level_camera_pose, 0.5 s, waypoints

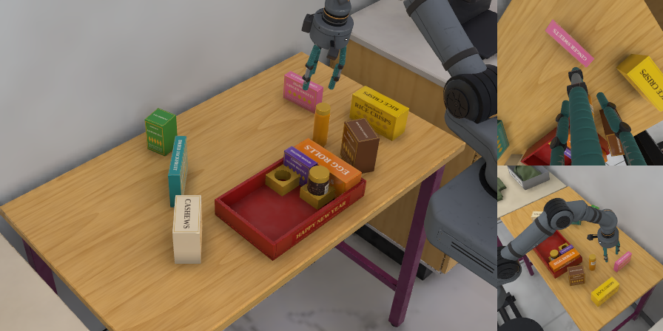R 201 1072 1578, -13 99 11, 74 2 68, 68. Base. Camera 1216, 1 66 75, 100 -2 0
R550768645487599511574502568068 B500500500

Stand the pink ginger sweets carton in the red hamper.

R551775662484598514566500575068
